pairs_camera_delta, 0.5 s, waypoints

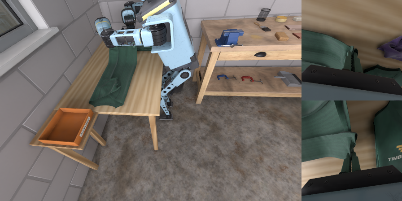R -154 -506 1158, 8 63 78, 12 -78 62, 4. L -374 -511 1190, 9 62 78, 13 -78 61, 5. Base. Camera 1481, -8 -63 -77

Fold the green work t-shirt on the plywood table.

R: position x=-11 y=-6 z=-77 rotation rx=+1.1 ry=+0.3 rz=+0.4 grip=-4 | L: position x=-11 y=-7 z=-73 rotation rx=+1.6 ry=+0.4 rz=+0.1 grip=+2
